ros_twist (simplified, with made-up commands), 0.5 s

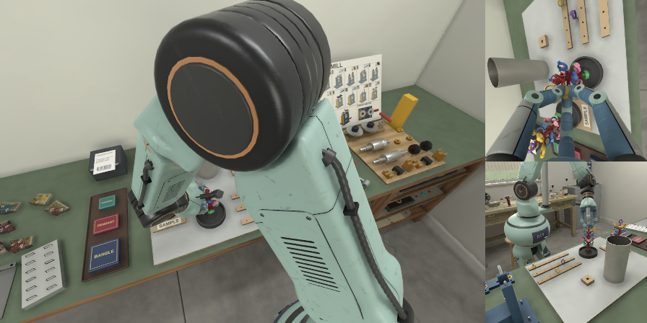R 429 39 161, 37 -48 -79, -38 70 -61, 0, tips 0 -6 146, 6 5 146, -6 5 146. Base. Camera 36 164 736, 56 -40 -73, -58 -82 0

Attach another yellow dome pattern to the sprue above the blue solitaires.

twist: {linear: {x: 0.006, y: -0.002, z: -0.019}, angular: {x: 0.00, y: 0.00, z: -0.13}}
gripper: {position: 0.000}
thumb: {thumb_x: 0.000, thumb_y: 0.000, thumb_z: 0.000}
index: {index_x: 0.000, index_y: 0.000, index_z: 0.000}
middle: {middle_x: 0.000, middle_y: 0.000, middle_z: 0.000}
cmd_vel: {linear: {x: 0.000, y: 0.000}, angular: {z: 0.000}}
